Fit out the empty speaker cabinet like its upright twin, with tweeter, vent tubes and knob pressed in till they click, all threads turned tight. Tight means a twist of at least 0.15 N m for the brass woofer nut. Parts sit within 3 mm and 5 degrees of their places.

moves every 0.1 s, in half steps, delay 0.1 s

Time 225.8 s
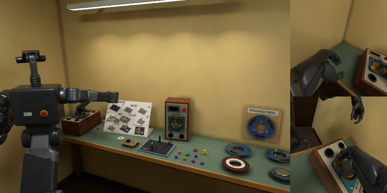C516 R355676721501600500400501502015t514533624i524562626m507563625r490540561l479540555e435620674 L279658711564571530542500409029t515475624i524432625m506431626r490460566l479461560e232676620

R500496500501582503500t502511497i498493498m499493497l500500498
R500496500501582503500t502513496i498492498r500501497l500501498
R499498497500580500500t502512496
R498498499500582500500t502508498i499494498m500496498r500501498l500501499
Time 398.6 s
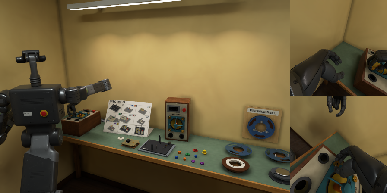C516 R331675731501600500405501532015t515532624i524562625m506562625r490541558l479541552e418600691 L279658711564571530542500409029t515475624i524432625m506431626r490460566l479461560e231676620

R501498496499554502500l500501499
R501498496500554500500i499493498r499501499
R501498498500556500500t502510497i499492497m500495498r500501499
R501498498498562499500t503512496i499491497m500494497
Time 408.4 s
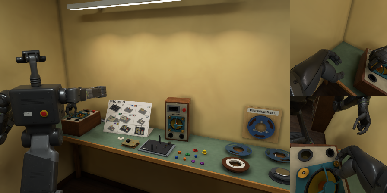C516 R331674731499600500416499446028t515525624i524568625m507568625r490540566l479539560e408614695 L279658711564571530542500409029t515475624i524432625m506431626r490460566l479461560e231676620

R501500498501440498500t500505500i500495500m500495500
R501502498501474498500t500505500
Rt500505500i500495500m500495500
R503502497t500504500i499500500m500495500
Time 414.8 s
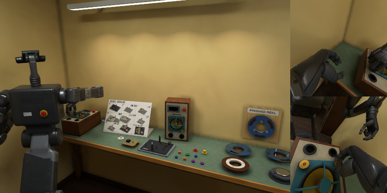C516 R331675731501600500413501451014t515532624i524561626m506562625r490540563l479539557e407614695 L279658711564571530542500409029t515475624i524432625m506431626r490460566l479461560e231676620

R503498499499600502500r500500497l501501498e577476465
R503498499499590502500t502513496l500500498e553450477
R501498498500580500500r500500497l500500498e527416491
R503498499502568501500e506406500
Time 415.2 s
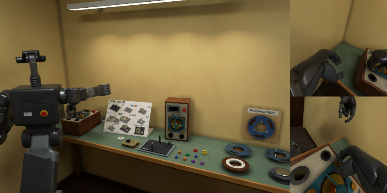C516 R331675730500600500400500509014t515533624i524561626m506562625r490540561l479540555e417609691 L279658711564571530542500409029t515475624i524432625m506431626r490460566l479461560e231676620

R503498499502558501500r500501497l500501498
R503498497500552500500
R501498496499552502500e498484499
R501498496500558500500i498490497r499501498l500501498
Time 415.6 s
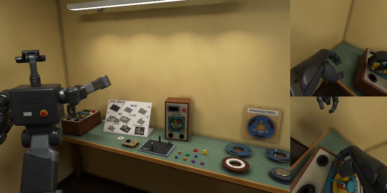C516 R331675730500600500413500549014t515533624i524561626m507562625r490541558l479541553e417593691 L279659711564571530542500409029t515475624i524432625m506431626r490460566l479461560e231675620

R501498496500564500500
R501498496500568500500
R501498496500580500500r500502499
R501498498500594500500e457528524
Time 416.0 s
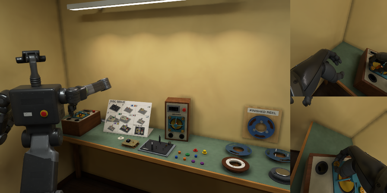C516 R331675730500600500445500583014t515533624i524561626m507562625r490541556l478542551e417598691 L279658711564571530542500409029t515475624i524432625m506431626r490460566l479461560e231676620

R501498498500602500500
R501498498500608500500e418520536
R501498498500608500500t502511496i498491497m499494497
R499498497500604500500t502509497i498493497m499495498
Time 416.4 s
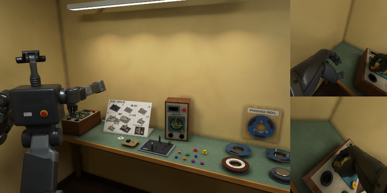C516 R330675730499600500516500599014t515532624i524561626m507562625r490543556l478542551e405604697 L279659711564571530542500409029t515475624i524432625m506431626r490460566l479461560e231676620

R501498498499574497500i498493498
R501498496499536497500t502511497e467506507
Ri499492498
Rt501509498i499493498m500496499
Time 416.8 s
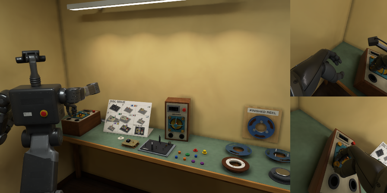C516 R330675731500600500557500582014t516532624i524561626m506561625r490543556l478542551e392608701 L279658711564571530542500409029t515475624i524432625m506431626r490460566l479461560e231676620

hold
R501496498t500504499i499497499m500498499
R501494498t500500499i499500500m500500499
R501492496500488500500t500499500i500501500m500501500
R501492496500472500500t500498500i500502500m500502500
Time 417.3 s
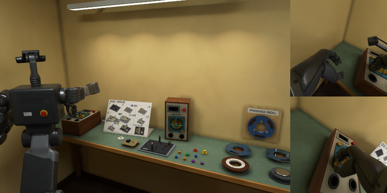C516 R330675730500600500556500583016t516531624i524562626m506562625r490543556l478542551e393607701 L279659711564571530542500409029t515475624i524432625m506431626r490460566l479461560e231676620

R503494499500446500500t500498500i500502500m500502500
R503496499499420502500t500496500i499504500m500504500e569476481
R503498497499404502500t500496500i499506499m500505499r500498504l500499501
R503498497502398501500i500504499m500504500l501498505e583476467
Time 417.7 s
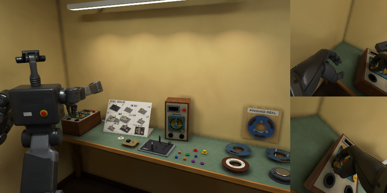C516 R330674730500600499523500597021t516529624i524565626m506565625r490543556l478542551e401605699 L279658711564571530542500409029t515475624i524432625m506431626r490460566l479461560e231676620

R503496499502398501500m501502500r500498507l500499504
R503498499500400500500r500499505l500499503e561470469
R502498501500412500500r500500504l500500502e536462479 Le499502504
R501496503499428502500r500500502e515454489
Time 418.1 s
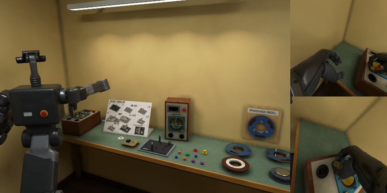C516 R331675730501600500451501587028t515526624i524569625m506569625r490540562l478540555e415599692 L279658711564571530542500409029t515475624i524432625m506431626r490460566l479461560e231676620

R499496502499440502500r500500502l501500502
R502498501502444501500i500499500r500500502
R502500501502448501500l500500502e498490499
R501496503502450501500r500500501e509530499 Le502502501
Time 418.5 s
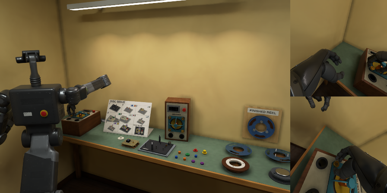C516 R331674730501600500414500551028t515526624i524568625m507569625r490540565l479540558e416591691 L279658711564571530542500409029t515475624i524432625m506431626r490460566l479461560e231676620

R500498500500450500500e517564496
R500498500500446500500l501500501e512578496
R503502499500434500500e496592500
R503500499501422498500e476582508
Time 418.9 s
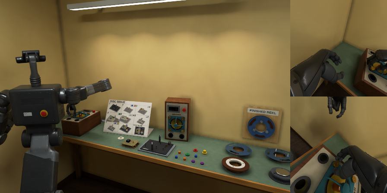C516 R331674731500600500402500521027t515526624i524568625m507569625r490540566l478540559e418601691 L279658711564571530542500409029t515475624i524432625m506431626r490460566l479461560e231676620

R500500500501412498500
R497498501500402500500l500499500
R496498499500400500500
R499498497501398498500i500499500m500499500e406500533
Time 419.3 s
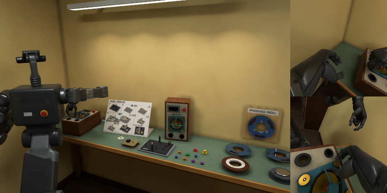C516 R331674731500600500409500460027t515526624i524568625m507569625r490540566l479539559e409614694 L279658711564571530542500409029t515475624i524432625m506431626r490460566l479461560e231676620

R501500498501426498500t500503500i500495500m500495500
R500500500
R503504499501494498500i500495500m500495500
R503504497t499503500i499500500m500495500
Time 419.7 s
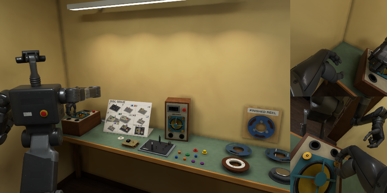C516 R330675731499600499440499420022t516528624i524564625m507565625r490540566l479539559e395615699 L279659711564571530542500409029t515475624i524432625m506431626r490460566l479461560e231676620

hold
R503500499500504500500t500503501m500501500
R503500499500534500500t500503501
R503500499502574501500t500503500i500498500m500497499e575498477
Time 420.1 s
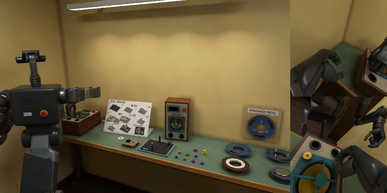C516 R330675731500600499439499420018t515530624i523564625m507563626r490540566l479539559e395615699 L279658711564571530542500409029t515475624i524432625m506431626r490460566l479461560e231676620

R505498498502598501500t501508497i500495499m499493498r500500497l500501498
R506496496500606500500t502513495i499492498m499491497l501500497
R503496497499598502500t503513495r500500497e575476466
R501496496501588503500t503513496i499491497m500490496r500500497l501501498e550446480
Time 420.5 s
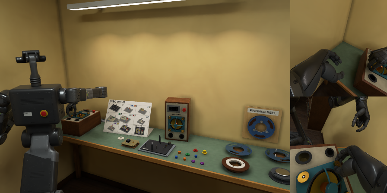C516 R331676731501600500404501471015t514533624i524564625m506562625r490540564l479539558e411614693 L279658711564571530542500409029t515475624i524432625m506431626r490460566l479461560e231676620

R500496496502578501500r500500497l501500498e529416490
R501496496501568503500l500500498e512420496
R501494496499560502500t502513496r500500497l500500498
R500494494500556500500
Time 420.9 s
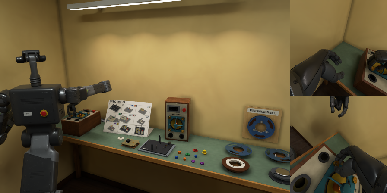C516 R331676731500600500404500528014t515533624i524563625m506561625r490540561l479539555e418601691 L279658711564571530542500409029t515475624i524432625m506431626r490460566l479461560e231676620

R500496494500554500500r500501497l500501498
R500496494500558500500
R500496494500566500500
R498496495500572500500r499501499l500501499
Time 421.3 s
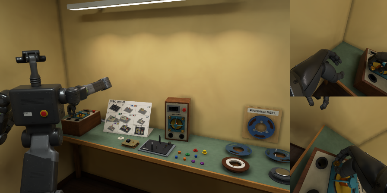C516 R331676731500600499424501565014t514533624i524563625m506561625r490541558l479540553e418597691 L279658711564571530542500409029t515475624i524432625m506431626r490460566l479461560e231676620

R498496495500584500500e472530517
R497496497500596500500
R497496497503604499500r500501499l500501499e427524535
R497496497503606499500
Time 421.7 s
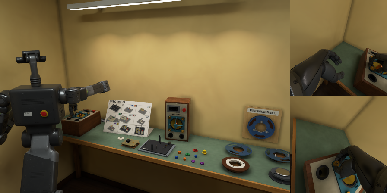C516 R331676730499600499474501597014t514533624i524563625m506561625r490542557l478541552e413604694 L279659711564571530542500409029t515475624i524432625m506431626r490460566l479461560e231676620

R496496499501608498500e409524532
R496494499500600500500
R496494499501564498500
R498494499501524498500
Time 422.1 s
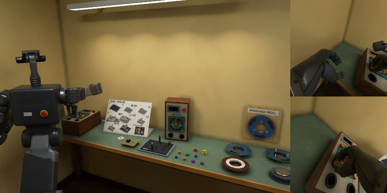C516 R331676730499600500552500585014t514532624i524563625m506561625r490542556l478542551e394610700 L279659711564571530542500409029t515475624i524432625m506431626r490460566l479461560e231676620

hold
hold
Rt502510497i499494498m500494497
R498490499500498500500t501503499i500498499m500498499
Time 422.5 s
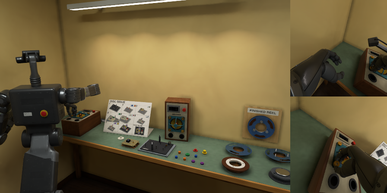C516 R331676730500600500556500583014t514532624i524562625m506561625r490542556l478542551e393611700 L279658711564571530542500409029t515475624i524432625m506431626r490460566l479461560e231676620

R498488499500486500500t500499500i500501500m500501500
R499488497500466500500t500499500i500501500m500501500e527480495
R501492498500438500500t500498500i500502500m500501500e554474488
R503496497500414500500t500498500i500503500m500502500e574472479
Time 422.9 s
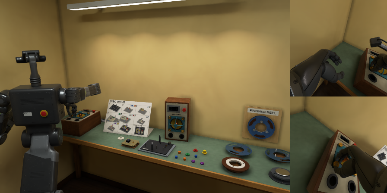C516 R330675730500600500546500589017t514531624i524564625m506563625r490542556l478542551e396609700 L279658711564571530542500409029t515475624i524432625m506431626r490460566l479461560e231676620

R503498497500402500500t500496500i500504500m500504500
R503498497500398500500i500502500m500504500
R503500499500398500500m500504500r500499501l500499501e570474466
R504500500502402501500t501498500i500501500m500502500r500497503l500500503
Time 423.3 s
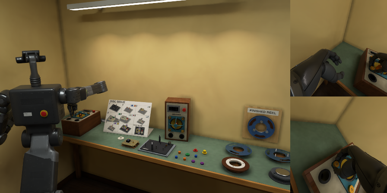C516 R330674730501600499480501598024t514528624i524567625m506566625r490542556l478542551e411604695 L279658711564571530542500409029t515475624i524432625m506431626r490460566l479461560e231676620

R502498501501416503500r500499506l500499504e530460483
R502498501499430502500r500499505l501498506
R501496503500440500500
R502498501500444500500r500500502l500499502
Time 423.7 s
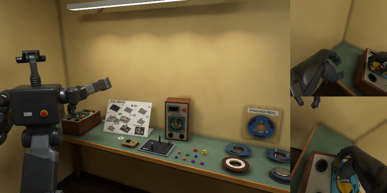C516 R331674730500600500423500564027t515526624i524568625m506568625r490540562l478540556e418594691 L279658711564571530542500409029t515475624i524432625m506431626r490460566l479461560e231676620

R499498502500446500500r500500502l500500502
R499498502500448500500r500500502e505538498
R500500500500448500500r500500502e512572496
R503500499500438500500r500500502e506590496
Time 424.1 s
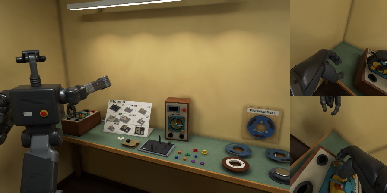C516 R331674731500600500406500534027t515526624i524568625m506568625r490540564l478540559e418596691 L279658711564571530542500409029t515475624i524432625m506431626r490460566l479461560e231676620

R503498499500426500500l501499501e480580508
R501500498500414500500
R498498499502406501500
R496500499503400499500
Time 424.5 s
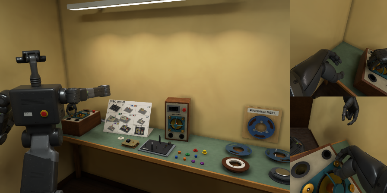C516 R331674731500600499401500483027t515526624i524568625m506568625r490540566l479539560e414612692 L279658711564571530542500409029t515475624i524432625m506431626r490460566l479461560e231676620

R498500499501400498500e405506537
R498498499501412498500t500503501i500497501m500495500
R500500500501450498500i500491501
R503502499t500504500i500495500m500495500
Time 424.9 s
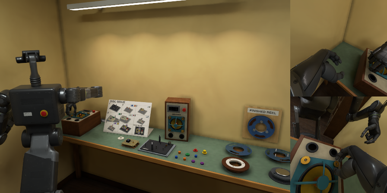C516 R331674731499600500435499424027t515526624i524568625m506567625r490540566l479539560e397614699 L279658711564571530542500409029t515475624i524432625m506431626r490460566l479461560e231676620

R505504498t500505500i499494500m500495500
Rt500505500i499498499m500496500
R503502499500504500500t500502500m500499500
R502500501500520500500t501505498i499496498m500497498l500500499
